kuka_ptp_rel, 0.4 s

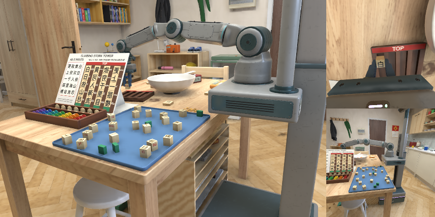R joints 10 76 19 32 -19 73 -101, 783 -62 68, 1 -1 -100, -98 -20 -1, 23. Torso joints 496. Base. Camera -159 1058 334, 51 -81 -28, -85 -52 -5

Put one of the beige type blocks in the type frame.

PTP_REL {A1 -0.01, A2 1.63, A3 -0.19, A4 -0.31, A5 -0.10, A6 -1.35, A7 -0.10}
GRIP(13.1)
